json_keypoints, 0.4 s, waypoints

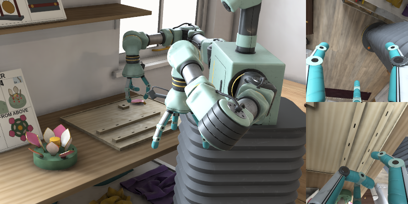R 344 -452 144, -7 11 -99, -49 86 13, 66, tips 0 28 103, 41 24 147, -41 24 147. L 275 270 287, -1 0 -100, 0 -100 0, 142, tips 0 82 147, 71 -41 147, -71 -41 147. Base. Camera 514 1500 862, -12 -93 -35, -99 11 6
{"right": {"points": [353.0, -465.2, 262.8, 365.1, -489.2, 138.2, 323.1, -415.1, 149.5], "thumb": [0.0, 28.5, 102.6], "index": [40.8, 23.9, 147.0], "middle": [-40.7, 23.8, 147.1]}, "left": {"points": [275.7, 269.9, 407.0, 275.2, 188.5, 287.2, 275.0, 350.6, 286.7], "thumb": [0.0, 82.0, 146.6], "index": [71.1, -41.0, 146.5], "middle": [-71.1, -41.0, 146.5]}, "base": [0.0, 0.0, 0.000]}

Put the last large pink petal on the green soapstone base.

{"right": {"points": [348.4, -469.1, 262.7, 360.6, -492.7, 138.1, 318.8, -418.7, 149.5], "thumb": [0.0, 28.3, 102.9], "index": [41.4, 24.1, 147.3], "middle": [-40.5, 23.6, 147.1]}, "left": {"points": [271.0, 266.1, 409.0, 270.7, 184.9, 289.0, 270.7, 347.0, 288.9]}}
